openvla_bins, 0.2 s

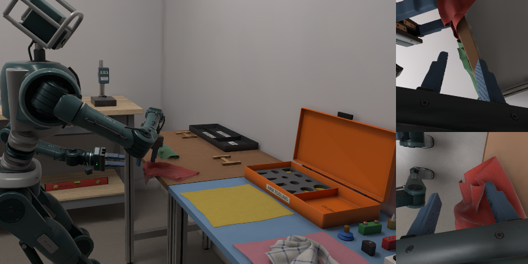R -222 128 1671, -21 93 29, 73 -4 68, 62. L -330 126 1719, 98 8 15, -17 67 72, 40. Base. Camera 526, 3 -97 -23

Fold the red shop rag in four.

128 127 129 123 126 131 145 128 128 128 128 128 128 92 128 128 128
